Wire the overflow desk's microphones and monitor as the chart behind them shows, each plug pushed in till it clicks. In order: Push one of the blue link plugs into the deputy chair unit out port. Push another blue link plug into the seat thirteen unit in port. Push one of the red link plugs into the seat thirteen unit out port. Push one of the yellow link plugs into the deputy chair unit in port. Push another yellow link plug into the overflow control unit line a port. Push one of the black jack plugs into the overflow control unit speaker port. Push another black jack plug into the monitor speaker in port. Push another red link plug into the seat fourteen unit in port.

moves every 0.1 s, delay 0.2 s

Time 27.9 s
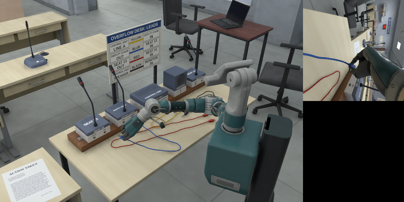C533 R465754557447579529452500412001t516535623i518556625m506545563r490542556l478542551e579720581

R471498518500515500500t501522491
R471499521500511501500
R476499521
R482499516
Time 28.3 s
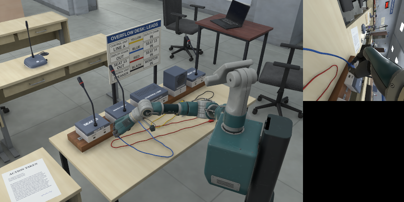C533 R454753563456580541432500427001t519535623i518556625m506545563r490543556l478542551e569723577

R491498509
hold
hold
hold
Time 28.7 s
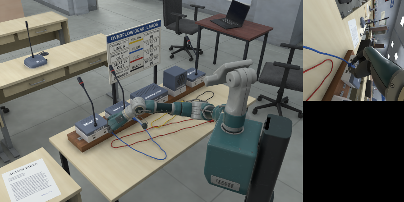C533 R446753570458579544428500430001t518535623i518557625m506545563r490543556l478542551e563723576

hold
hold
hold
hold
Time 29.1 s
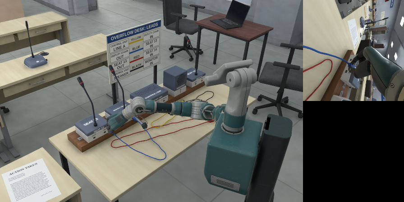C533 R446753570457579544428500430001t518535623i518557625m506545563r490543556l478542551e563723576

hold
Rt500522491
hold
hold
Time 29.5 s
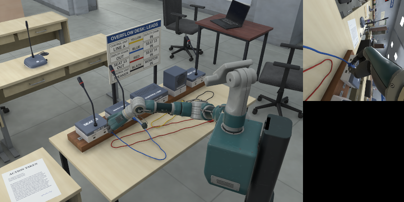C533 R446753570457579544428500430001t518535623i517557625m506545563r490543556l478542551e563723576

hold
hold
hold
hold
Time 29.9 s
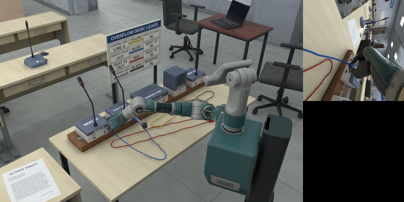C533 R446753570457579544428500430001t516535623i518557625m506545563r490543556l478542551e563723576

hold
hold
Rt504521492i503476489
hold
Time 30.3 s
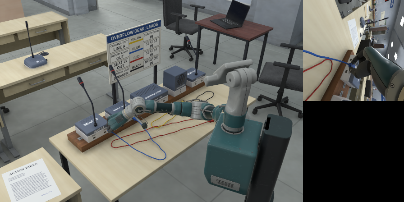C533 R446753570457579544428500430001t515535623i518557625m506545563r490543556l478542551e563723576

hold
hold
R498509502495503496500
R496519506491505492500
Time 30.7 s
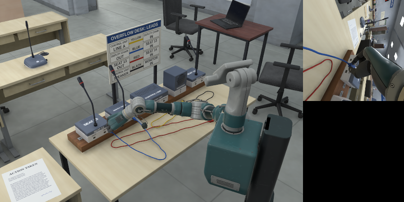C533 R446753570457579544428500430001t517535623i516557625m506545563r490543556l478542551e563723576

R494524508488506490500
R493523508488506490500
R493516508491504493500
R493509507494502496500t499522491
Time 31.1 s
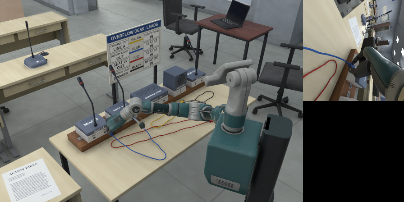C533 R445760572467587537425499434001t518535623i516557625m506545563r490543556l478542551e559724574

R495503506
R496500504
hold
hold
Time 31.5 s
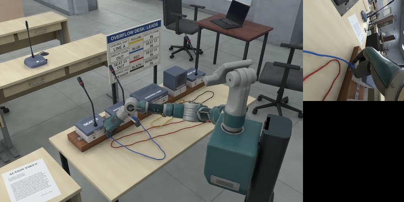C533 R442765575474592529422498437001t517535623i516557625m506545563r490543556l478542551e553724571

hold
hold
hold
hold
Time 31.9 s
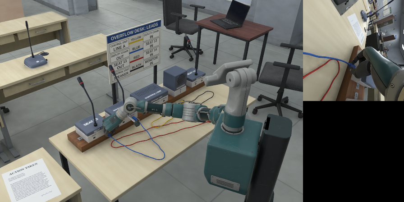C533 R441765576474592530422498437001t516535623i516557625m506545563r490543556l478542551e552724571

hold
hold
hold
R499499500498503500500
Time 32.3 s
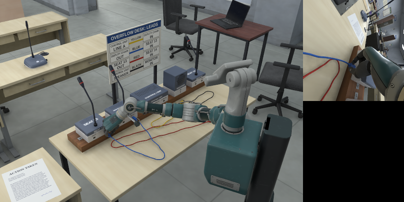C533 R441765576474592530422498437001t516535623i516558625m506545563r490543556l478542551e552724571

R498499501496506499500
R497499502
R498499501
R498499501
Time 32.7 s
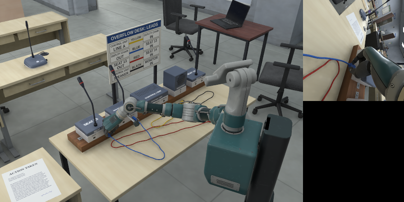C533 R441765576476593528420497440001t516535623i516558626m506545563r490543556l478542551e552724571

R498499501
hold
hold
hold
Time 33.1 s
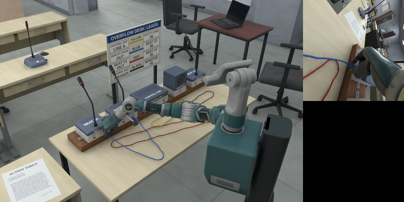C533 R440765577477593528419497442000t515535623i516557625m506545563r490543556l478542551e550723570

hold
hold
hold
R500499501t505527488i506473485
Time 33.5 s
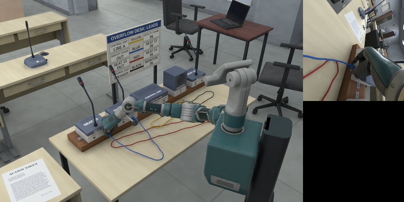C533 R440765577477593528419497441002t514534624i516557625m506545563r490543556l478542551e550723570

R500499502t508539479i509462475
R499499503t508541477i509461473
R498499504500499500500t509542476
R497499506
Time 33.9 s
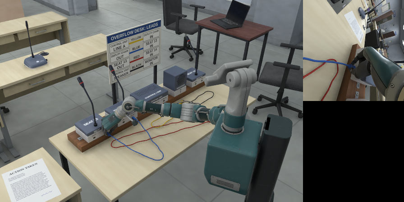C533 R439765578477593528419497441001t513534623i516555624m506545563r490543556l478542551e550723570

R495499508501498501500
R495500509501498500500
R495500511501498500500
R495500512
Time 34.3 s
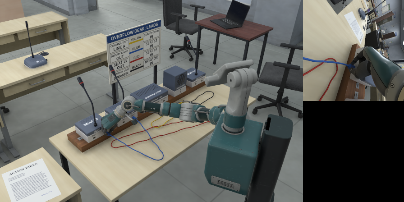C533 R439765578476593527420497440001t514534624i517555624m506545563r490543556l478542551e548723569

R495500512501499501500
R495500512
hold
R497501508500503500500
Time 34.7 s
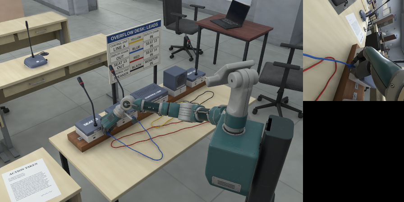C533 R438764579475593526423497437002t515534624i517556625m506545563r489543555l478542551e546722569

R498502505500504499500
R499502504
hold
hold
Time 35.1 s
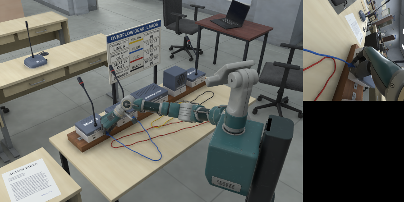C533 R438764579474593527422496437002t516535623i517558625m506545563r489543555l478542550e547722569

R500500499500500500500
Ri509457472
hold
hold
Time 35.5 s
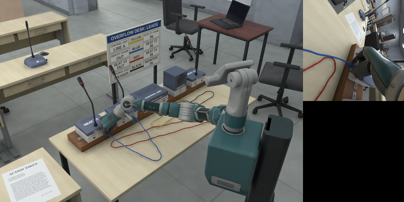C533 R438764579474593527422497438002t516535623i517558625m506545563r490543556l478542550e547722569

R501499498500500500500
hold
hold
hold
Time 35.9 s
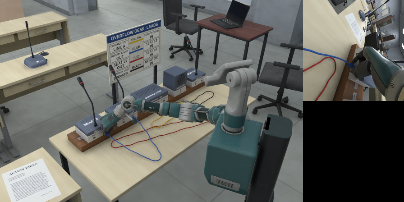C533 R438764579474593527422496437002t515535623i516559625m506545563r490543556l478542551e548722569

Rt506541478i509458474
Rt502521492i504478491
Rt500499500i501500500
Ri500501500
Rt500499500i500502500
Rt501499499i500502499
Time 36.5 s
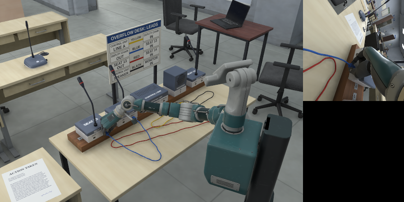C533 R438764579474593527422496437005t515533624i516560626m506545563r490543556l478542551e548722569

Rt501498499i500503499
Rt500492500i499509500m500499505r500500503l500499501
Rt500492501i499507501m500499504r500500504l501498505
Rt499495501m500498505r501496505l500498504
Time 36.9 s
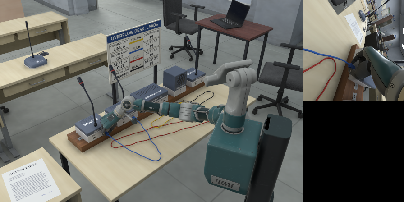C533 R438764579474593526422496437009t516530623i516563625m506545563r490543556l478542551e548722569

Ri500501500m500500506r500498506l501498506
Rm500500505r500500505
Rm500501504r500501506l501500504
R501493500500501499500m500500502r500500505l500500502
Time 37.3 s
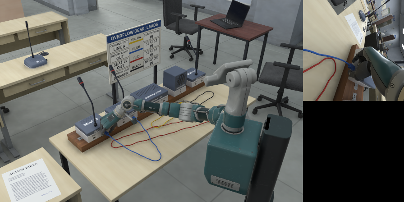C533 R438764579474593526422496437017t515524624i515569626m506543570r490540563l478539557e548722569

R502484502500502499500m500500502r500499504
R508473495500505499500
R520468481501509500500r500500499
R533471477500512500500r500500498
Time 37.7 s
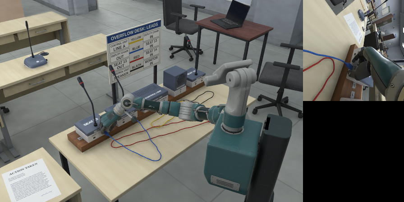C533 R438760580475593527421497439018t515524624i515569625m506543573r490540568l478539559e548721570

R544479484497514500500
R550485499492514499500
R552488511488511498500r500500499
R552489521486509498500
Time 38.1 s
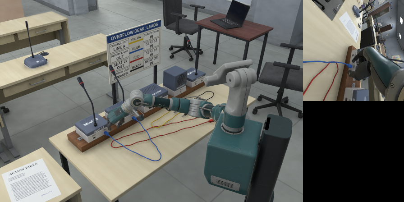C533 R452750573480594529412496453018t515524624i515569625m506543574r490540567l478539559e560720576

R552489526486508499500
R553490527488508501500
R553492526491508502500
R554495524494509503500
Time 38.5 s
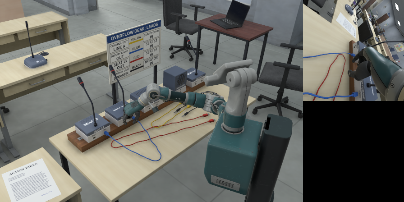C533 R473746581484598514406489466018t515524624i515569625m506543574r490540566l478539559e580717582

R554496522496511504500
R555497521498512505500
R554497519500512505500e549406496
R553498518502512505500e532397488
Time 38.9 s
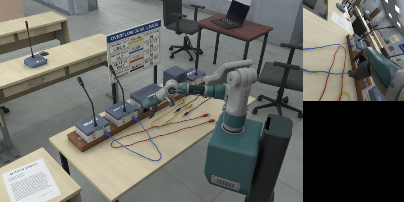C533 R495744590480598508403482481018t515524624i515569625m506543574r490540566l478539559e606704585

R554499519504514506500e520406480
R547501513503513505500e502420480
R535500509503510504500e489441484
R525501507504509502500e488463490
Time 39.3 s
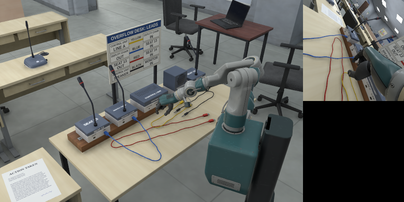C533 R517745598475596515403475498018t515524624i515569625m506543574r490540566l478539559e620665580

R522502507504508502500e497482493
R524501507503508502500e503488493
R532502509504512501500e497482491
R539503511506516500500e490477490
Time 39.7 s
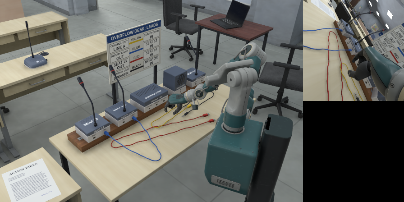C533 R528745602474594522405472509018t515524624i515569625m506543574r490540566l478539559e617646575

R540504513507519498500e484478492
R537504513507519497500e482484496
R533505513506519496500e479488499
R529505512506519494500
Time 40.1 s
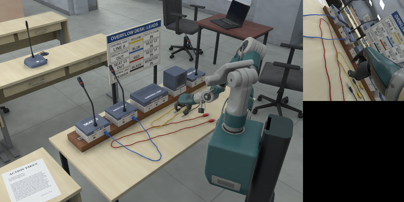C533 R543746607481592535409471528018t515524624i515569625m506543574r490540566l478539559e613638571

R525505510505519493500
R521505509504519492500
R518505508503518492500
R516505509502518491500e469499504
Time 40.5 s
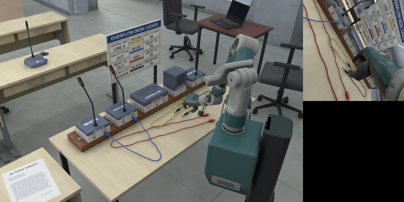C533 R556748613499590544417475549018t515524624i515569625m506543574r490540566l478539559e604633571

R514505509502518491500e467500504
R514506508501517491500e473503504
R514507508500517490500e483506505
R516507509500517490500e489508506
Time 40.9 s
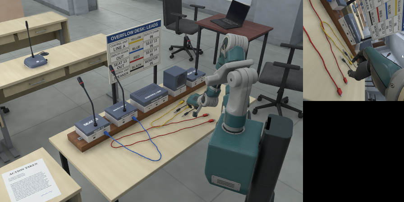C533 R563751617521587544429483568018t515524624i515569625m506543574r490540566l478539559e593632572

R517509509499517490500e490510507
R520511510499517491500
R525515512498516491500
R530519513498515492500
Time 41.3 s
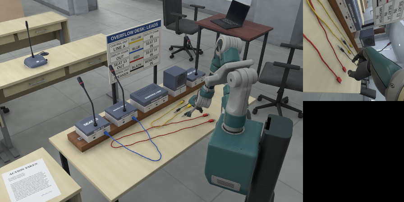C533 R570754620542583535445493583018t515524624i515569625m506543574r490540566l478539559e587635574

R532522513498510494500e496521513
R531522511499505497500e505522513
R527519508500502499500
R521515505
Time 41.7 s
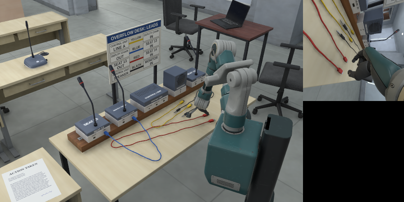C533 R582762625556579524460500592018t515524624i515569625m506543574r490540566l478539559e583641578

R511508502
R504502500
hold
hold
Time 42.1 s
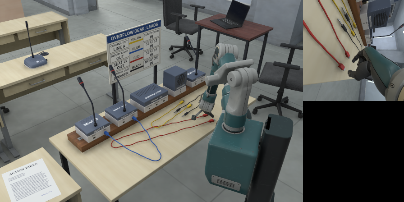C533 R589767628556579524461500592018t515524624i515569625m506543574r490540566l478539559e587647582

R501515495
R502528492501500499500e508530512
R503529493e508531512
R501518497e506520507
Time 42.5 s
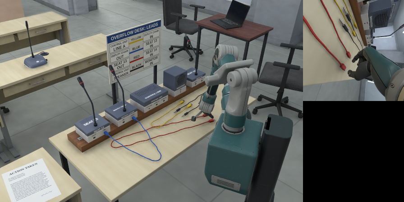C533 R589771626556579524461500592018t515524624i515569625m506543574r490540566l478539559e587649582

R500509498
R500505498
R500502499
hold
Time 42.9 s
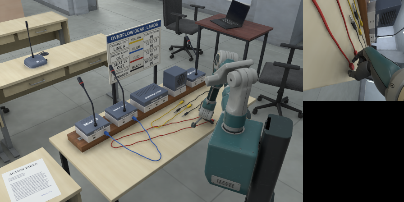C533 R590778625557578524461500592018t515524624i515569625m506543574r490540566l478539559e590658586

Rt501500500
hold
R501500499t502501500
R501499499t501505500i500495500
R502498500
R502497500t501505500i500495500
Rt500504500i500495500
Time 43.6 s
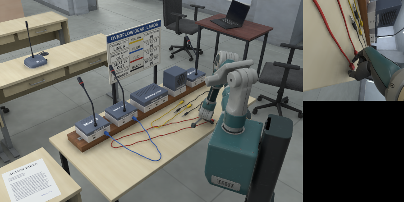C533 R590778625557578525461500592017t514524624i515569625m506543574r490540566l478539559e590659586

Rt500504500i500495500
Rt500504500i500495500
Rt500504500i500494500
Rt501500500i500498500
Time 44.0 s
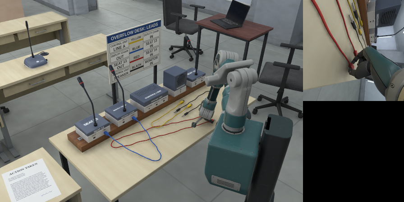C533 R590778626557578525461500592007t515530624i515562626m506543574r490540566l478539559e590658586

R496489502t501509497i502490496m500500499r500500499l501500499
R487469508500499500500t502519493i503481492m500500497r500500497l501500497e485471490
R479452512500498500500t503526490i505476489e478457483
R475446513500497500500i504477490m500500497r500500497l501500497e478454478
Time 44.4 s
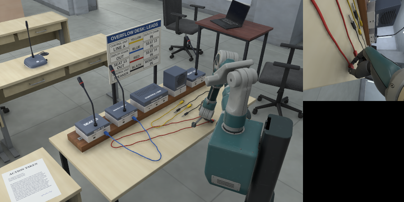C533 R590777626557578524461500592005t515531624i516559626m506543574r490540566l479539559e590657585

R475447512500497501500m500500497r500500497l501501498e491459478
R474447510501496502500m500500497r500500497l501501498e510465479
R473450505502493503500m500500497r500500497l500500498e530473483
R470455499502489505500e536480484
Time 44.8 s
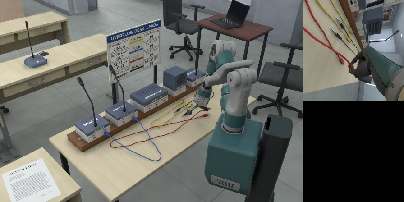C533 R581757632556579527457500590002t515534624i518558625m506543570r490540562l479539556e582639577

R468463492503486507500i501476489m500500497r500501497l500500498
R468473486503484509500
R471483482503483510500t506523491m500500497
R474490481502483511500m500501498r499501498l500501499
